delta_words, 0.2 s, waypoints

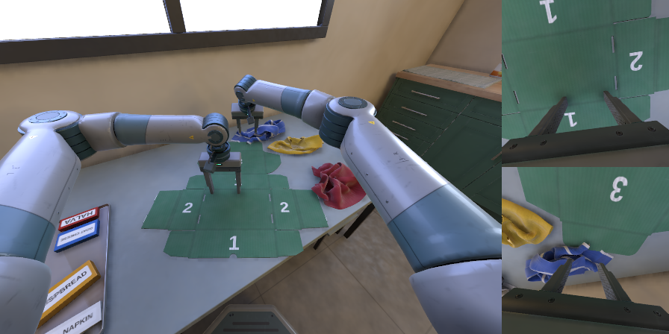R -14 428 725, 0 89 46, -100 0 -1, 64. L -96 495 402, 0 100 0, -100 0 -1, 89. Base. Head 0 43. Camera 510, 0 68 73, 100 0 0

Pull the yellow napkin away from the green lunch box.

R left 3 down 41 away 17 tipaway 0 close 1 L left 1 down 7 tipaway 0 close 1 B500500500
